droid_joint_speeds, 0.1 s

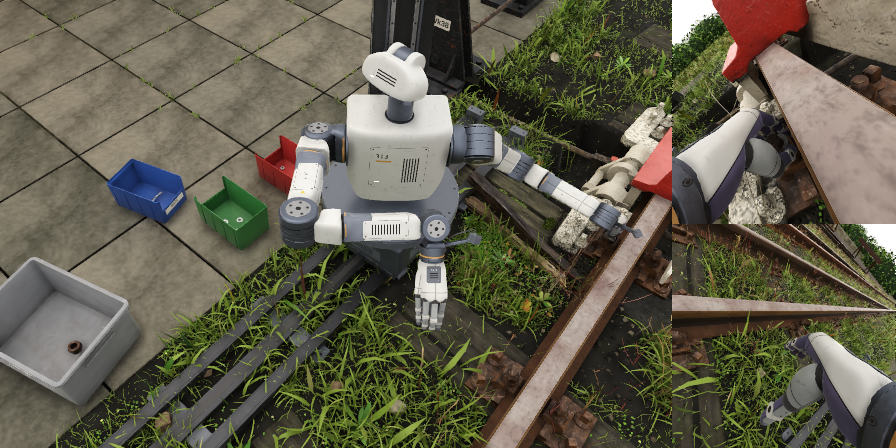R joints 98 9 -90 101 -119 91 -88, 515 79 374, 0 0 -100, 100 0 0, 96, tips 15 -12 123, 21 106 124, 4 106 125, -13 107 122, -28 104 102. L joints -36 33 56 84 6 -82 94, 55 779 80, 1 13 -99, 72 -69 -8, 20, tips 25 -43 120, 24 -77 127, -1 -80 126, -15 -66 122, -29 -87 110. Torso joints 19. Base. Camera 1224 -143 1560, -63 -2 -77, -2 100 -1

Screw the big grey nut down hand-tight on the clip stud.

[0.00, 0.00, 0.00, 0.00, 0.00, 0.00, 0.00, 0.00, 0.000, 0.000, 0.000, 0.000, 0.000, 0.000, 0.000, 0.000, 0.000, 0.000, 0.000, 0.000, 0.000, 0.000, 0.000, -0.29, -0.12, 0.04, 0.23, 0.17, 0.46, -0.43, 0.95, 0.000, 0.000, 0.000, 0.000, 0.000, 0.000, 0.000, 0.000, 0.000, 0.000, 0.000, 0.000, 0.000, 0.000, 0.000, 0.000, 0.000, 0.000, 0.00]
